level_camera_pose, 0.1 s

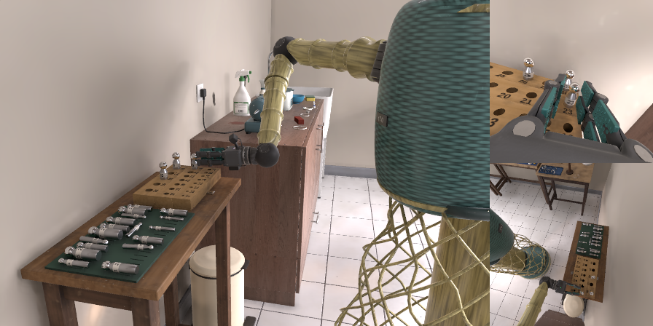R -148 422 1367, -97 10 24, 24 0 97, 30. Camera 510, 0 31 95, 100 0 0
R463605592403510524524500597030

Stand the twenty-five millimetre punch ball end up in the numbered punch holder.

R463603582404519522522500597030
